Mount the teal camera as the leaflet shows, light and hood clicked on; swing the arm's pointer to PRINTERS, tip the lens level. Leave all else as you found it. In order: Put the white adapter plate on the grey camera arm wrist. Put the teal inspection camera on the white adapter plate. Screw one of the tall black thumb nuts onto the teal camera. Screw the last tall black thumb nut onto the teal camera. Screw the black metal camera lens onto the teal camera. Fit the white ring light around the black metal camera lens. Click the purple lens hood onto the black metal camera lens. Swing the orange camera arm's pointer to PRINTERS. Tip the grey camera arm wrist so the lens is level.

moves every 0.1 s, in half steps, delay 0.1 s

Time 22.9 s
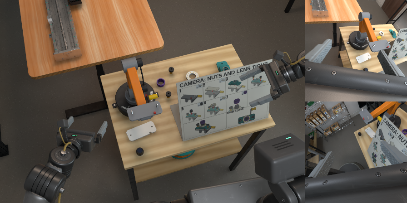C561 R579732389416551483491517598110e688724374 L445741365520550584598493481110e412733256

hold
B505500500
B518500500
B533500500
B541500500
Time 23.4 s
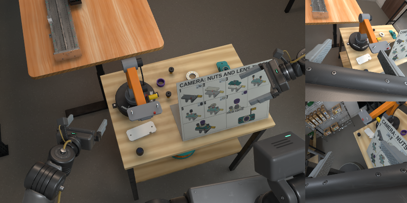C561 R578732392416551484491516598110e687724377 L444740368520550585598493481110e411733259

B537500500
B524500500
B509500502
B500500510
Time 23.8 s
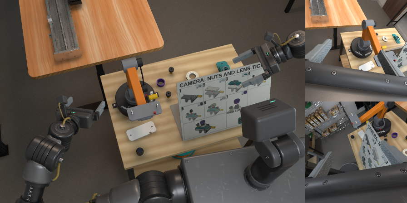C561 R575733409416551483491518598110e685724392 L441742385520551584598493481110e409733273

B498500522
R497500500 L499500499 B499500534
L494506508 B500500545
L496504504 B501500555
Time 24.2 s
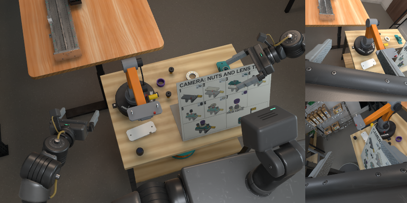C561 R567732407417551477484517597110e679724398 L435741373513550585599493489110e410733264

R499498496 B501500564
L500496492 B500500570
B499500575
R499500501 B500500578
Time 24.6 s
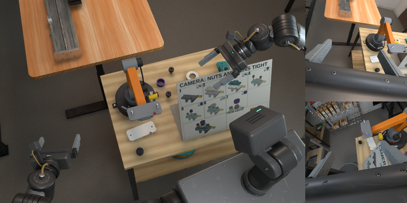C561 R544732405423551462465517592110e656724417 L421741345496550586599493508110e417734236

L500500500 B500500578
B500500577
B500500575
B500500569
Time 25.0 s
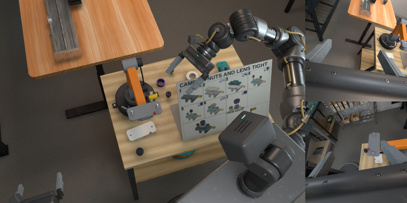C561 R517732397434551445445517582110e624724435 L411741310477550583595493531110e434734203

B500500563
L500500503 B500500555
B500500546
B500500535
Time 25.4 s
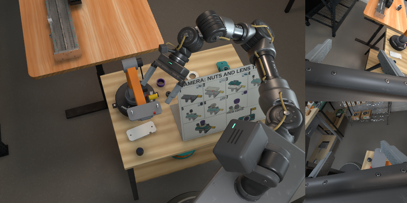C561 R498732386445551434431517570110e595724443 L410741282462550578588493548110e452734179

R503500500 L501500501 B500500522
R503500503 L501500504 B500500510
R504500504
hold
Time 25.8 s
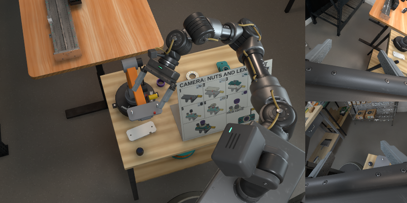C561 R493732382449552431427517566110e583724444 L411741273458550575585493553110e461734171

hold
L500500500
hold
hold
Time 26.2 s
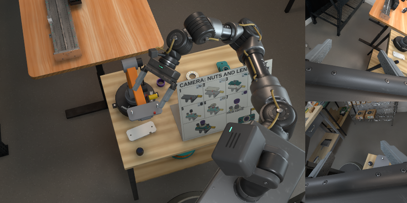C561 R494732382449551431427517566110e584724444 L411741274458550575585493552110e460733171

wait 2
L500500500
L501502501501500499500
L501504504503500497500
L501504507503500497500e496508507
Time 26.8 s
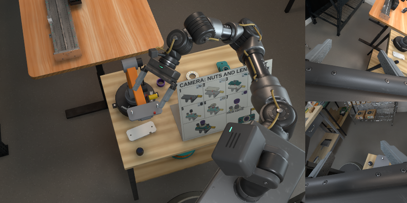C561 R494732382449551431427517566110e584724444 L411741274458550575585493552110e460733171

L501506510503498494500e493512507
L503508511504498493500e493512507
L503510514504500493500e492514508
L503510517506500492500e490516513
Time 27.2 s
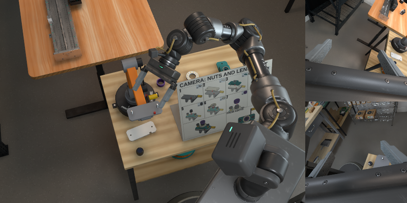C561 R494732382449551431427517566110e584724444 L411742276459550576584488553110e459735172

L503510520507500490500e489518514
L506512523507500490500e490520513
L507512527507500490500e486522517
L510510533507502487500e482520521
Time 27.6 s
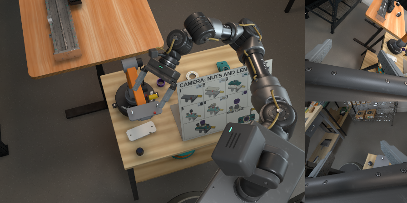C561 R494732382449551431427517566110e584724444 L412745280462549578583481552110e457739175

L511512537508502486500e480522525
L511512540507504487500e477522528
L513512544507504487500e475522531
L516510549507504487500e472518534
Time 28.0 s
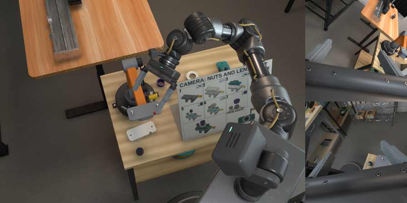C561 R494732382449551431427517566110e584724444 L414747287467548581582471550110e453743180

L518508552506506486500e469514537
L521506555506506486500e466512540
L524504558506508486500
L525504559504508487500
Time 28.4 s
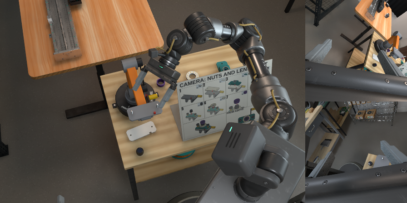C561 R494732382449551431427517566110e584724444 L417749297475548584580461546110e447746187

L527502561501510487500e460498548
L528500562500510489500e459492550
L531498562499510490500e459484550
L533498561497510492500e459480550
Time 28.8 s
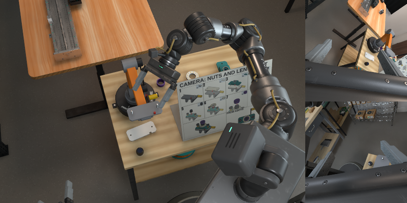C561 R494732382449551431427517566110e584724444 L423749309484548586579454540110e439746197

L533498555496510493500e460474551
L533498552493510496500e460468551
L531498548492508497500e462460552
L527498544489508497500e463452548
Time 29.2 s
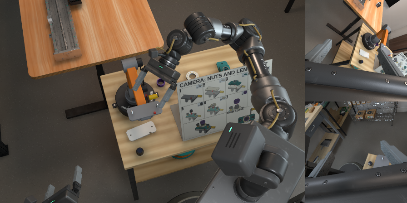C561 R494732382449551431427517566110e584724444 L429749321493552585579451536110e431741207

L525500540487506499500e465448547
L520500534487506501500e470442544
L516502527484504504500e473440544
L510500521483502506500e476432541
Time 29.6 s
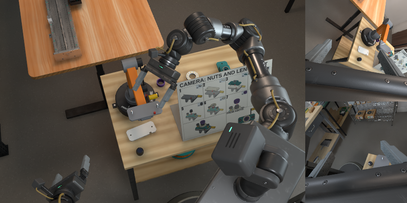C561 R494732382449551431427517566110e584724444 L434749329497558581581454537110e424731217

L506502514484500507500e483428537
L499502507484498507500e489430531
Re500500500 L492500503483494508500e490428527
L486498497484492510500e496422527
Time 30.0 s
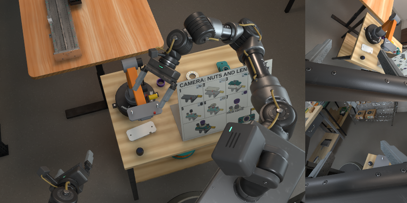C561 R494732382449551431427517566110e584724444 L435750332494567574583462541110e421717224

L480498492484492513500e500424523
L476496487484490513500e503424514
L472492483484490513500e506428514
L469490480486488511500e508432508
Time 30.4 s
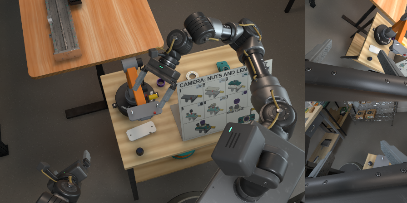C561 R494732382449551431427517566110e584724444 L432750331484573566583473549110e420702228

L466490477489486511500e513436507
L465488476489486511500e514438503
L465486473489486511500e514442500
L465484473492488511500e517446500
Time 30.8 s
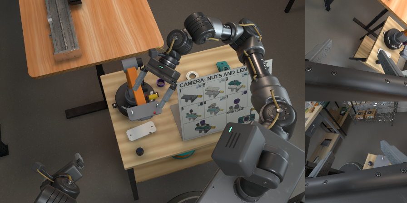C561 R494732382449551431427517566110e584724444 L425748327473577558580484558110e423690230

L467484473492488511500e516452499
L469484472493488510500e517458500
L472484475494488508500e516462499
L475484477496490507500e516466496
